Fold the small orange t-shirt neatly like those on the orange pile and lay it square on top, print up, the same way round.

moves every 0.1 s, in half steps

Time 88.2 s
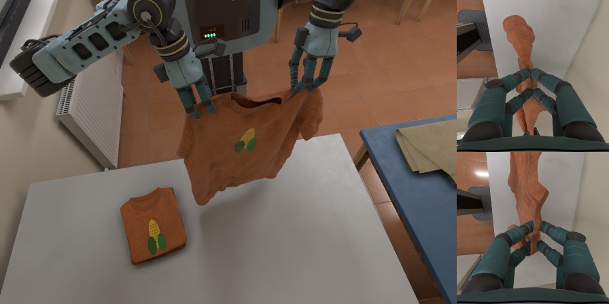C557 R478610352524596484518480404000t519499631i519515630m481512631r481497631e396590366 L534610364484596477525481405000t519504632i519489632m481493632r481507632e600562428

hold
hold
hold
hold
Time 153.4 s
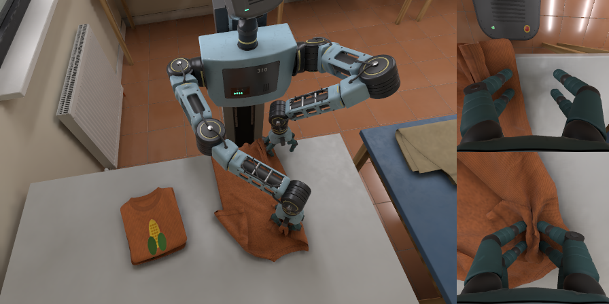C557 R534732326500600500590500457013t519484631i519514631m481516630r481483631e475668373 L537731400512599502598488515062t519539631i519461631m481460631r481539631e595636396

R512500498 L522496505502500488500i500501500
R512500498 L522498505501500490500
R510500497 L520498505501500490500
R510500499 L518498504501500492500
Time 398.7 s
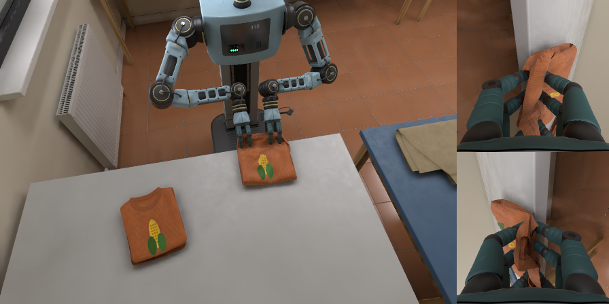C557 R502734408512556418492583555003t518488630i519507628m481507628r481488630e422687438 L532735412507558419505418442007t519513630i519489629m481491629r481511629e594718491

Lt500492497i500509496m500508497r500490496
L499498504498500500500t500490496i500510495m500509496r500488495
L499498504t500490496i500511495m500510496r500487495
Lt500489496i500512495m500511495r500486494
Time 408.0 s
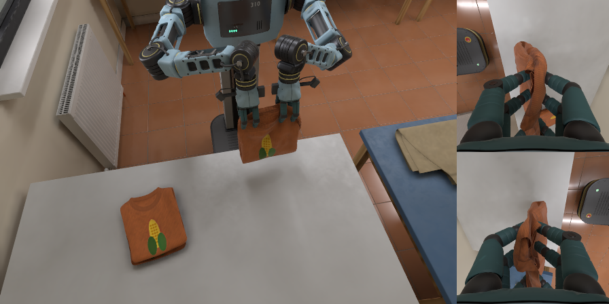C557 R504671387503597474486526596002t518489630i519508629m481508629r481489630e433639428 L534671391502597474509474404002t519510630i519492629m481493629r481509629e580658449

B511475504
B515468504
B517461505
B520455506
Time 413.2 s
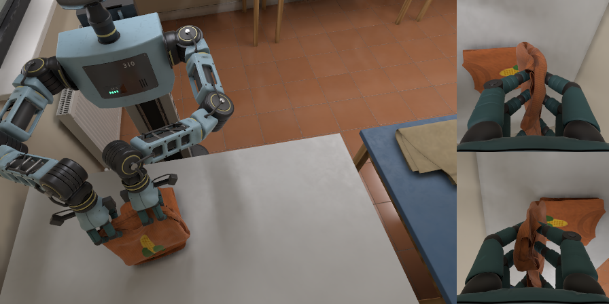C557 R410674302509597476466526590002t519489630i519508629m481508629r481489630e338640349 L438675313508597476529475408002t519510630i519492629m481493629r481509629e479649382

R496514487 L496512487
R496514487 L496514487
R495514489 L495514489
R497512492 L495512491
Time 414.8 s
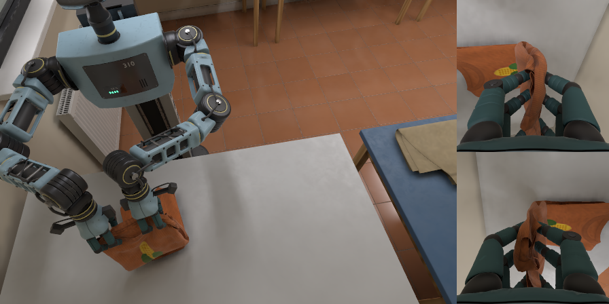C557 R409679299509597476466526590002t519489630i519508629m481508629r481489630e338642349 L437679309508597475529474408002t519510630i519492629m481493629r481509629e477649382

L501498504
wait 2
R502504500 L502504500
R502508498 L502508498
R503512496 L503512496
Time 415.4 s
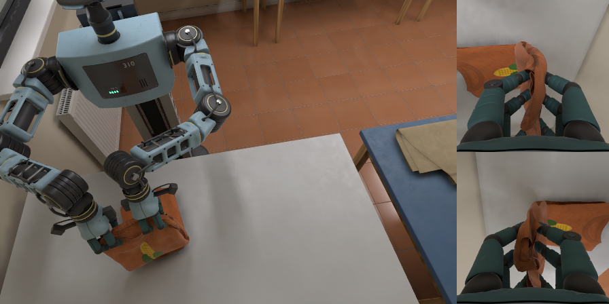C557 R409679298509597476466526590002t519489630i519508629m481508629r481489630e339642349 L438679309508597475529474408002t519510630i519492629m481493629r481509629e477649382

R502514498 L502514498
R502514502 L502514502
R499514506 L499512506
R497512510 L499512510
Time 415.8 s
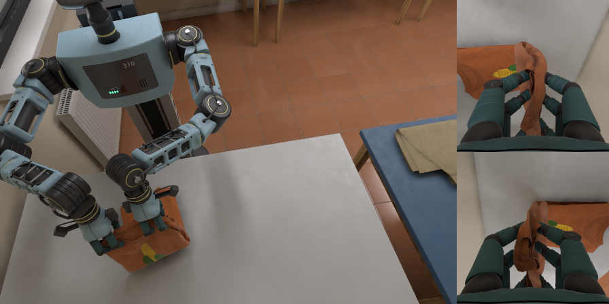C557 R409682298509597476466526590002t519489630i519508629m481508629r481489630e339643349 L438682309508597475529474408002t519510630i519492629m481493629r481509629e477651382

R496510512 L496510512
R494506517 L494508517
R493504521 L493504521
R490502529 L490502529
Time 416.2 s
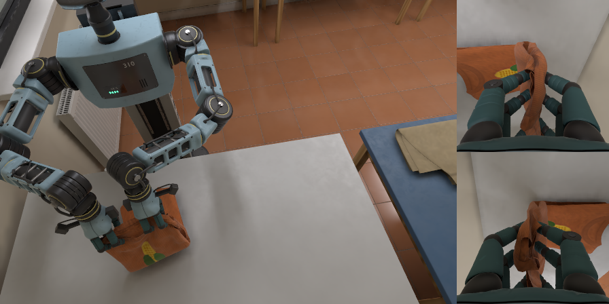C557 R408683300509597476466526590002t519489630i519508629m481508629r481489630e337644350 L437683311508596475529474408002t519510630i519492629m481493629r481509629e478652382

R487502533 L489502533
R487502537 L489502537
R487502537 L489502537
R489504537500500500500 L487502537
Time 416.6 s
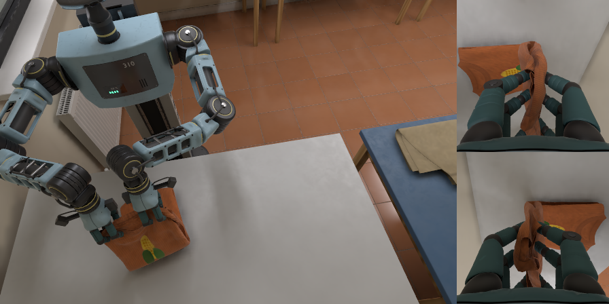C557 R406684306509596475466526590002t519489630i519508629m481508629r481489630e333645350 L435684317508596474529473408002t519510630i519492629m481493629r481509629e480654384

R489504535498500500500 L489504535500500500500
R489504535 L489506535498500498500
R489506533496500499500 L489506533496500497500e513504506
R489508533 L489506533e517498506
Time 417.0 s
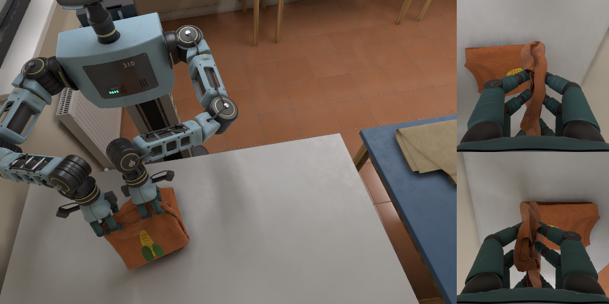C557 R404684310510596474466528590002t519489630i519508629m481508629r481489630e329646351 L433685321509596473529472408002t519510630i519492629m481493629r481509629e482656385

R490510531496498497500 L492508531496500499500e516496504
R492512529496498497500 L492512529496498499500e515500506
R492514527494500497500 L492514529494500499500
R492518527494500499500 L492518527494500499500
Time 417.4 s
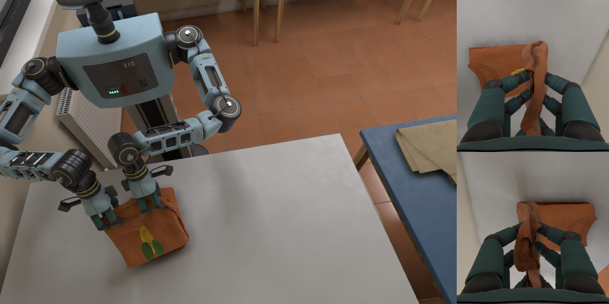C557 R403687315511595471466531589002t519489630i519508629m481508629r481489630e325648352 L431687326509595470529469410002t519510630i519492629m481493629r481509629e485656386

R492520525494500499500 L492520527494500499500
R493522523494500497500 L492522525494500497500
R495520522494500497500 L495522522494500497500
R495518520492500497500 L496518518492500497500
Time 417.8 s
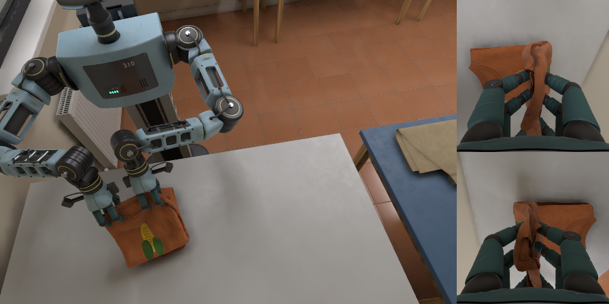C557 R402690318512594468467535588002t519489630i519507629m481508629r481489630e322650354 L430690329511594467528465411002t519510630i519492629m481493629r481509629e486658387

R496512516 L498512514
R499506510494500499500 L497508510494500499500
L499504506
hold
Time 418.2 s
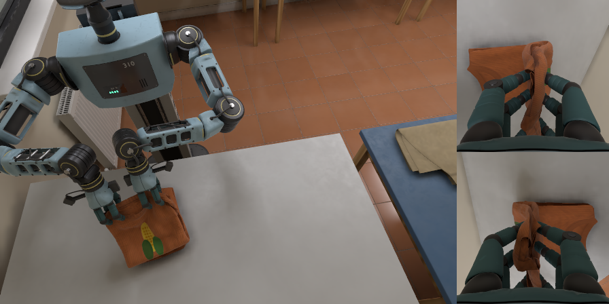C557 R401692319513593465467537587002t519489630i519507629m481508629r481489630e320651354 L430692330511593464528462412002t519510630i519492629m481493629r481509629e487660388

R500500502
hold
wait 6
R499502510496498497500 L499502510496500499500
R496506518494498497500 L496506518494500497500
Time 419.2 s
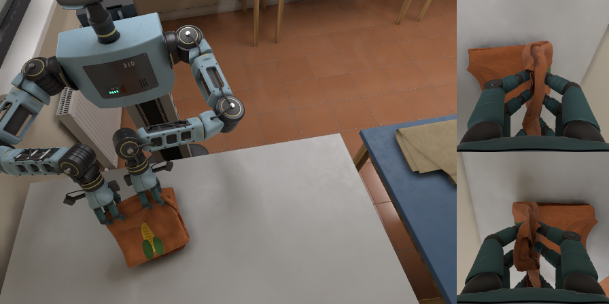C557 R401692320514592464467538586002t519489630i519507629m481508629r481489630e320651355 L430692331511592463528462412002t519510630i519492629m481493629r481509629e488660388

R492512525490500497500 L493510523490500497500
R492514527490500497500 L492512525490500497500
R492514525490500497500 L493514523490500497500
R493514523490500497500 L495514523490500497500
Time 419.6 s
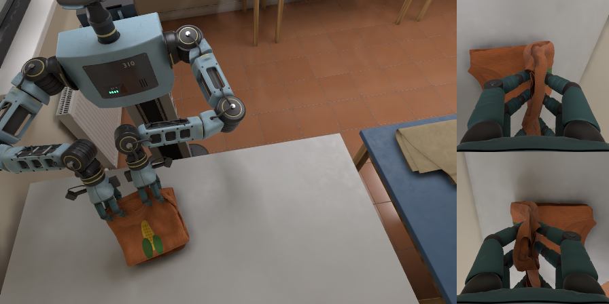C557 R400694323515590459468544584002t519489630i519507629m481508629r481488630e317652356 L429694334513590459527456414002t519510630i519492629m481493629r481509629e488661389

R493514521490500497500 L495516522490500497500
R493516521488500496500 L495516522488500496500
R495518522488500496500 L493518519488498496500
R495520522488500496500 L493520519488500496500
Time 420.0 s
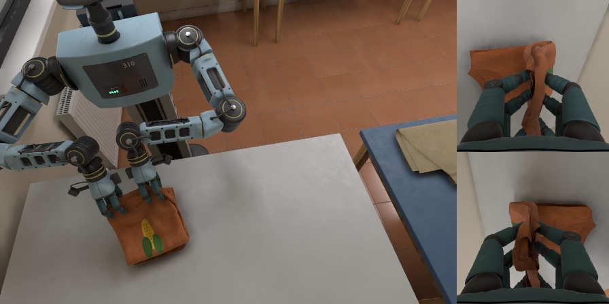C557 R399697326517587454469549581002t519489630i519507628m481508629r481488630e314654358 L428697337515587453527451417002t519510630i519492628m481493629r481509629e489663390

R495524520489500494500 L495524520488500496500
R495526520487498494500 L495526520486500496500
R495528520487498494500 L497528520486500496500
R495526520486500496500 L495528520486500496500
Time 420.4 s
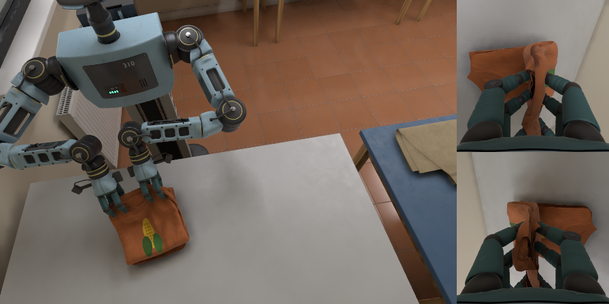C557 R398701329520583448470556578002t519489630i519507628m481507628r481488630e311656360 L427701340517583447525444421002t519511630i519492628m481493629r481509629e490665392

R496526518486500496500 L496526518486500496500
R496522516486500496500 L496524516486500496500
R496518512487500494500 L496518514486500496500
R499514510489500494500 L497512510488500496500
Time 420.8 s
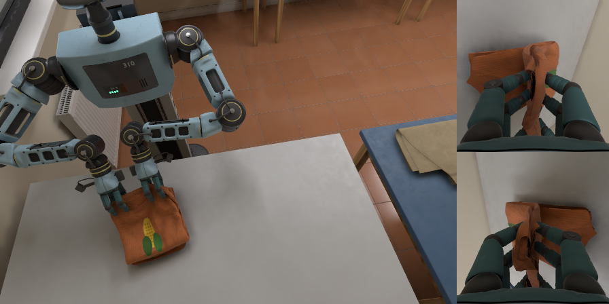C557 R397705331522579442472562573002t519488630i519507628m481507628r481488630e309659362 L426705341519578441524438425002t519511630i519492628m481493629r481509629e490667393

R499508508490500497500
L499504504494500499500
hold
L502500502
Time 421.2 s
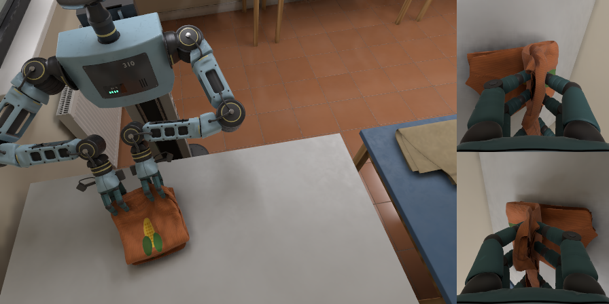C557 R397706331523577440473564572002t519488630i519507628m481507628r481488630e309660363 L426706342520577439523436427002t519511630i519492628m481493629r481509629e490668393

hold
hold
R499506506494500497500 L499506506496500499500
R499514510490500497500 L499514510490500497500
R498522514486500496500 L498522514486500496500
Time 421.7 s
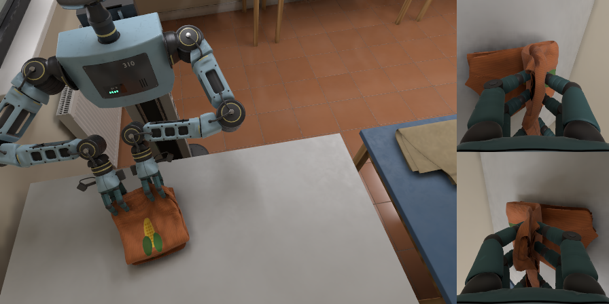C557 R397706331523575438474566570002t519488630i519507628m481507628r481488630e308660363 L426706342520575437523434428002t519511630i519492628m481493629r481509629e490668393

R496524516487500494500 L496524518486500496500
R496524516485498494500 L496526518486500496500
R496524516485498494500 L496524516484500496500
R498524514485500494500e497512508 L496524514485500494500
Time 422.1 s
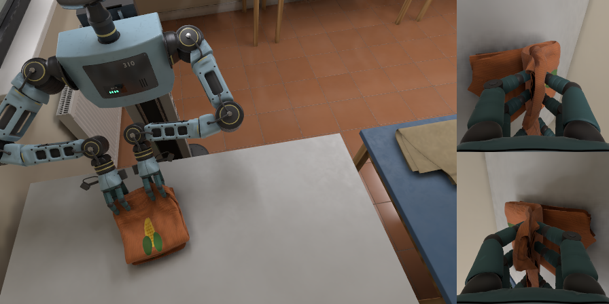C557 R396710333526569433475572565002t519488630i519507628m481507628r481488630e307663365 L425711344522570432521428434002t519511630i519492628m481493629r481509629e489671394

R498526514485500494500e499514508 L498524514485500494500
R498526514485500494500m500469478 L498526514484500496500
R498526516484500496500 L498526516484500496500
R496526516484500496500 L498528516484500496500
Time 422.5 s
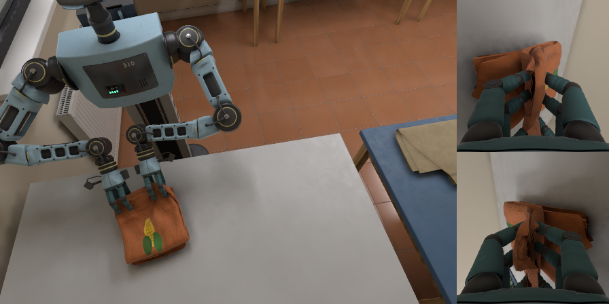C557 R396715335528563427478578559002t519488630i519507628m481507628r481488630e306666367 L425715346524563426519422440002t519511630i519492628m481493629r481509629e487673395

R498526516485500494500 L498526514484500496500
R496526514485500494500 L498526512485500494500
R498524512485500494500 L498524512484500496500
R499522510486498496500 L499520510486500496500
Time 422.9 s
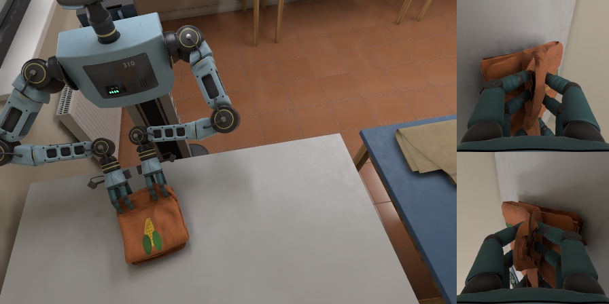C557 R396718337529556423480583553002t519488630i519507628m481507628r481488631e306669369 L425718347525556421517417446002t519511630i519492628m481493629r481509629e486675395

R499518508488498496500 L499518508490500497500
R499516508 L499516508492500497500i500531478
R499514506494500497500 L497514506492500499500
R499512506494500497500 L499512506494500499500
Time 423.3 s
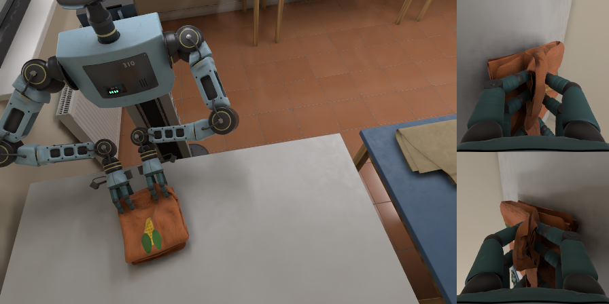C557 R395721338531551420482586548002t519488630i519507628m481507628r481488631e306671370 L424721349526551418515414452002t519511630i519492628m481493629r481509629e484677396

R499508504494500497500 L499510504494500499500
R500504502494500499500
R502502502
hold
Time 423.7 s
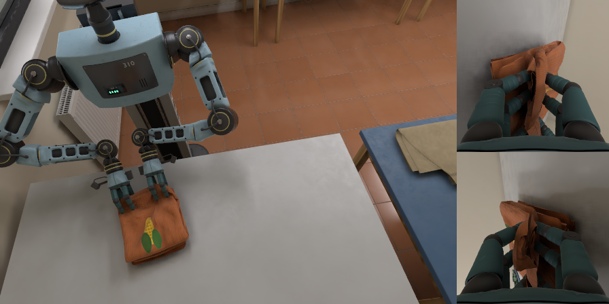C557 R395722338531549418483587545002t519488630i519507628m481507628r481488631e306672371 L424723349527549417515413454002t519511630i519492628m481493629r481509629e484678396

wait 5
R500500500
hold
hold
hold
hold
Lm500531477
R502500502t500518490i500479486m500478486r500528482 L502500502t500483490i500522486m500523485r500475484
Rt500500498i500501499m500500499r500506496 Lt500501498i500501498m500500498r500498497
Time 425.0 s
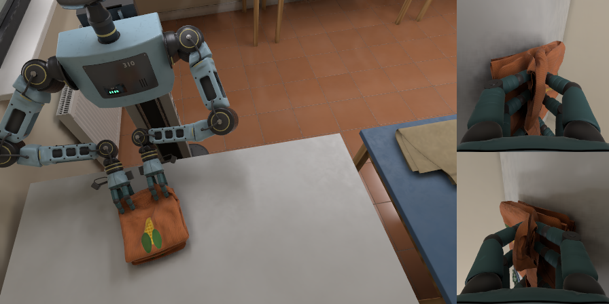C557 R395723338531548418483588545003t519488630i519507628m481507628r481488631e307672371 L424723349527549417515413454002t519511630i519492628m481493629r481509629e484678396

Rt500485501i500519503m500519503r500486500 Lt500516501i500482503m500481502r500517502
Rt500483501i500523503m500523503r500482500 Lt500518502i500477504m500477503r500521502
Rt500483501i500523503m500524502r500481501 Lt500518502i500477503m500477503r500521502
Rt500493501m500518501r500490501 Lt500507501i500487501m500483501r500510501
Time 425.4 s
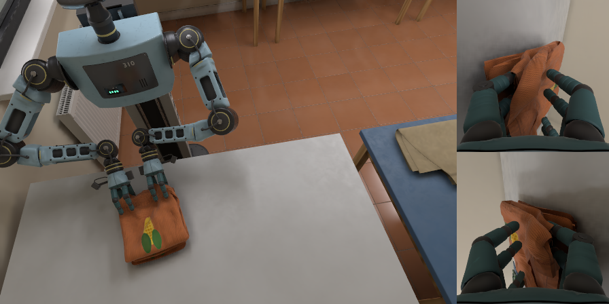C557 R395723338531548418483588545040t519470631i519526630m481527631r481471631e307672371 L424723349527549417515413454040t519530631i519473631m481474631r481528631e484678396

Rt500499500i500510501m500514500r500497500 Lt500501500i500492500m500487500r500503500
Ri500508501r500501500 L500502502m500489500
hold
Rm500507501 Lm500493500
R500500502i500503500m500506501 L500500502m500495500
R500498502m500505501 L499496504m500495501
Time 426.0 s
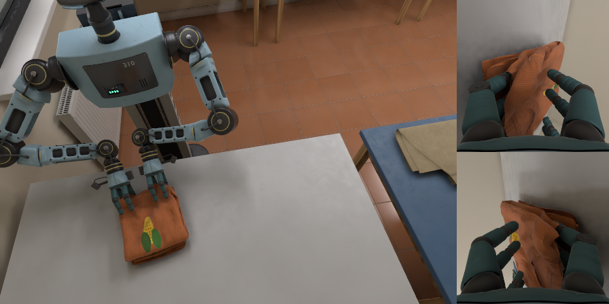C557 R395723338531548418483588545045t519471631i519532631m481533631r481471631e307672371 L424723349527549417515413454043t519529631i519469631m481468630r481530631e484678396

R500494502i500502500m500504501 L499492504m500496501
R500490502i500501500m500503501 L499490504i500498501
R499490504m500502501 L499490504i500499501m500497501
R499490506i500500501m500501500 L499490506m500498501
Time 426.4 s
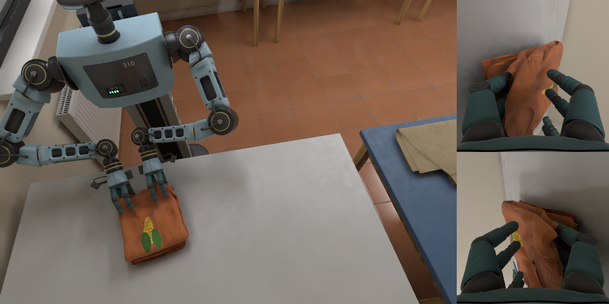C557 R395721338531548418483588545045t519471631i519532631m481533631r481471631e306672371 L424721349526549417515413454044t519529631i519468631m481467631r481530631e484678396

R499492508m500500501 L499492508i500501500m500499501
R499492510i500499500m500499500 L499492510i500502500m500501500
R496492512i500498499 L496492512
R494492513i500497499m500497499 L496492516m500503499
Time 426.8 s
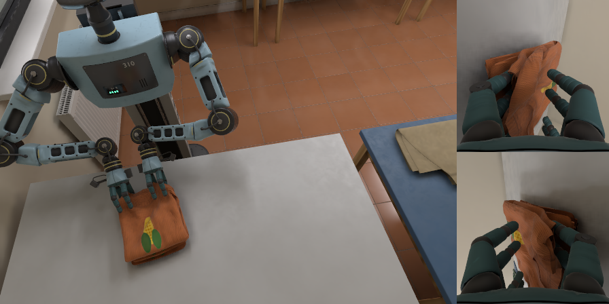C557 R395720339531548418483588545044t519471631i519531631m481533632r481471631e306672371 L424720350527549417515413454043t519529631i519469632m481467632r481530631e484678396

R492490517m500497499 L495492520m500503499
R491490521i500499500 L495490523
R490492525m500498500 L494492525i500501499m500502500
R490494525 L494492525
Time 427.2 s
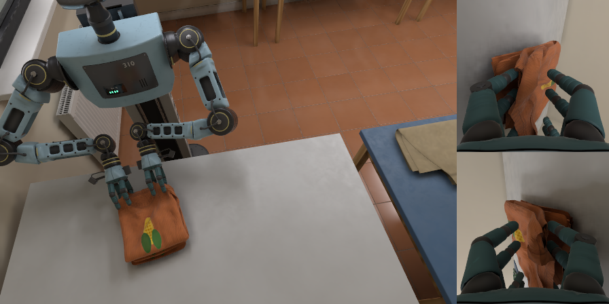C557 R393719342531548418483588545042t519471631i519529631m481530631r481471631e304671372 L423719353526549417515413454043t519529631i519470632m481470631r481530631e483678396

R490496527 L494496527
R488496527 L492498527
R488498529502500500500 L492498531
R488498531 L491498533
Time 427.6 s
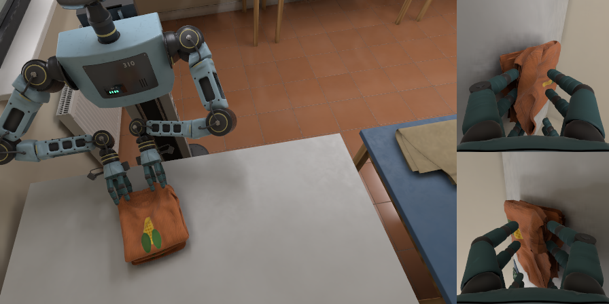C557 R391718346531548418483588545042t519471631i519529631m481529631r481471631e303672373 L421718357526549417515413454042t519529631i519471631m481471631r481530631e482679396

R488498531 L491498533
R488498531 L492498531502500500500
R488498529 L492498529
R490498525 L492500527e492516511
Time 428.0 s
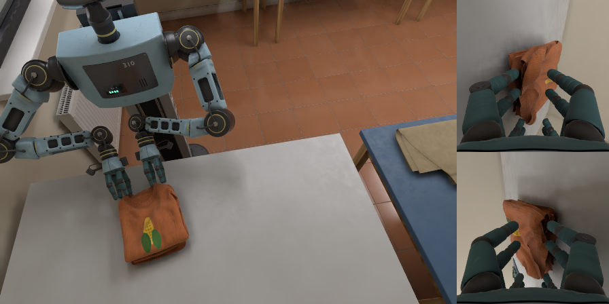C557 R389718350531549419482587546042t519471631i519529631m481529631r481471631e301672375 L420718362526549417515413453042t519529631i519471631m481471631r481530631e480681397

R493500521502500500500 L495500523e496520518
R496500518 L498500518e499522520
Le500516516
hold
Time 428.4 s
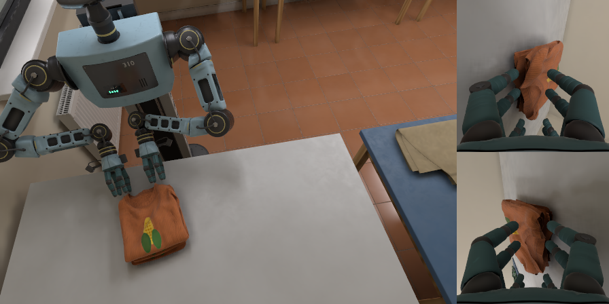C557 R388718353531550419482587546042t519471631i519529631m481529631r481471631e301672376 L419718365526550417515413453042t519529631i519471631m481471631r481530631e480684399

R500498502
hold
hold
hold
R501490504494498499500 L497490504496500499500e502526529
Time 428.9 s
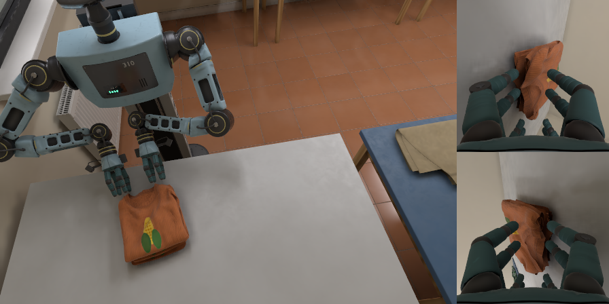C557 R388718353531550419482587547042t519471631i519529631m481529631r481471631e300672376 L419718365526550417515413453042t519529631i519471631m481471631r481530631e480684400

R501480504490498497500 L499480506490500497500e503546553
R501472506486496496500 L503472506486500496500e502546555
R503470506485494494500 L507470507485500494500e503532539
R503470505485494494500 L505470505483500494500e500522526
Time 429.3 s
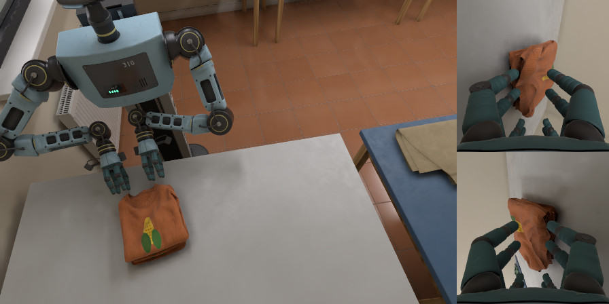C557 R388715354534544417483590541042t519471631i519529631m481529631r481471631e300671377 L419715366527545415514411457042t519529631i519471631m481471631r481530631e480691407

R506472503485494494500 L506472501482500496500e499516520
R509474495 L507472495e504510517
R514476486492496497500 L508472487e508506513
R518474472 L512472473e512504514
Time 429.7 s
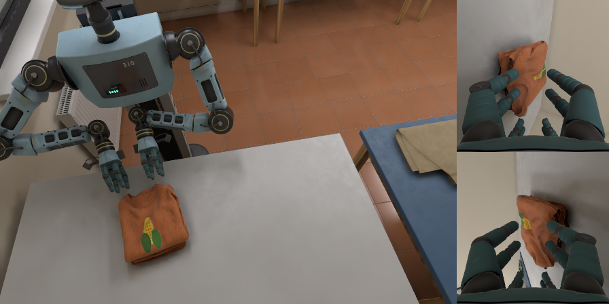C557 R389710353537538415485593535042t519471631i519529631m481529631r481471631e299671377 L420710365528538412512408464042t519529631i519471631m481471631r481530631e481693410

R522472461 L516474460498502500500e516504516
R523474451500498500500 L519478448e518502517
R526480443 L523482439e521496509
R531486436502496502500 L526488431502504500500
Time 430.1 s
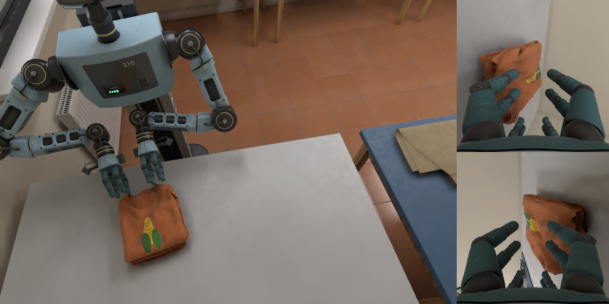C557 R392707347538537415485593534042t519471631i519529631m481529631r481471631e300668374 L422707358527538412512407464042t519529631i519471631m481471631r481530631e483693412

R535492426506494503500 L527494423504506501500
R540496415508494503500 L531496409508506501500
R546496403510494503500 L534498400508506503500
R549496394509494505500e536476457 L538498390510506503500
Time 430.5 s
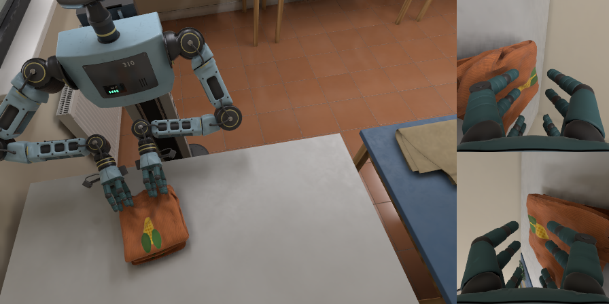C557 R398706334540540418482592536042t519471631i519529631m481529631r481471631e304666369 L426706345525540412511409461042t519529631i519471631m481471631r481530631e487689410

R552496388509492505500e543474455 L540498384510508503500
R552496390509492505500e544476458 L540496384510508503500
R549498394510494503500e548480462 L540498388510508503500
R544498403508494503500e545482466 L536498400510508503500
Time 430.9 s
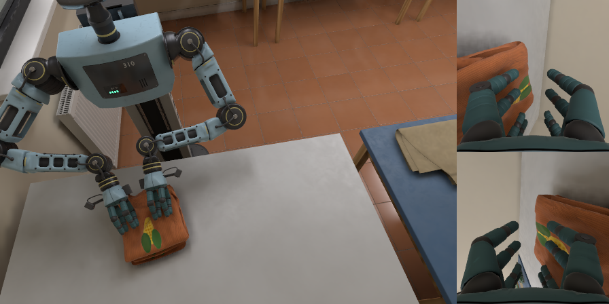C557 R407706314542546422478589541042t519471631i519529631m481529631r481471631e311662362 L433706324521546414510411455042t519529631i519471631m481471631r481530631e490684406

R538498414508494503500 L531498411508506503500
R532500428506494503500 L527500423506506503500
R529502437 L521504434
R526508445 L520508444
